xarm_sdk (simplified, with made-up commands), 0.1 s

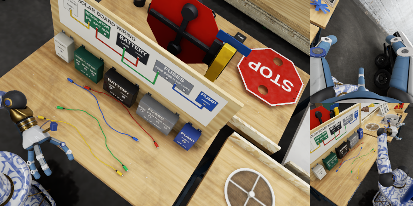R 256 -194 503, -16 -93 -33, -97 9 23, 126, tips 0 -71 147, 62 36 147, -62 36 147. Base. Camera 150 -480 1523, 47 19 -86, 68 -71 21
arm.set_servo_cartesian([255.6, -194.4, 502.7, 144.8, -66.1, -62.3])
arm.set_gripper_position(756)
arm.move_thumb(0.0, -71.3, 146.9)
arm.move_index(61.7, 35.5, 147.1)
arm.move_middle(-61.7, 35.5, 147.1)
base.move(0.0, 0.0, 0.0)

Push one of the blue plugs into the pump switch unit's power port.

arm.set_servo_cartesian([255.6, -194.3, 502.7, 144.7, -66.1, -62.3])
arm.set_gripper_position(668)
arm.move_thumb(0.0, -65.3, 147.0)
arm.move_index(52.7, 30.5, 147.1)
arm.move_middle(-52.7, 30.5, 147.1)
